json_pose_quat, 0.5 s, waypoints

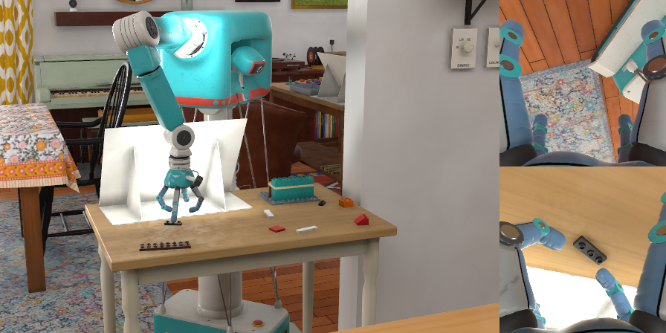R 159 -522 779, -1 0 -100, -94 -34 1, 45, tips 0 -30 111, 91 0 113, 0 29 111, -93 0 111. L -132 349 475, 7 -3 -100, 97 -22 8, 126, tips 0 73 123, 73 0 123, 0 -73 123, -73 0 123. Base. Camera 1118 -2084 1339, -42 88 -23, 90 43 0
{"right": {"position": [0.159, -0.522, 0.779], "rotation": [0.003, 0.820, -0.573, -0.003], "gripper": 0.045, "thumb": [0.000, -0.030, 0.111], "index": [0.091, 0.000, 0.113], "middle": [0.000, 0.029, 0.111], "ring": [-0.093, 0.000, 0.111]}, "left": {"position": [-0.132, 0.349, 0.475], "rotation": [0.034, 0.781, 0.623, 0.018], "gripper": 0.126, "thumb": [0.000, 0.073, 0.123], "index": [0.073, 0.000, 0.123], "middle": [0.000, -0.073, 0.123], "ring": [-0.073, 0.000, 0.123]}, "base": [0.000, 0.000, 0.000]}

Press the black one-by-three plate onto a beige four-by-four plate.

{"right": {"position": [0.139, -0.525, 0.771], "rotation": [0.003, 0.823, -0.568, -0.003], "index": [0.095, 0.000, 0.109], "ring": [-0.097, 0.000, 0.109]}, "left": {"position": [-0.131, 0.349, 0.475], "rotation": [0.034, 0.781, 0.623, 0.017]}}
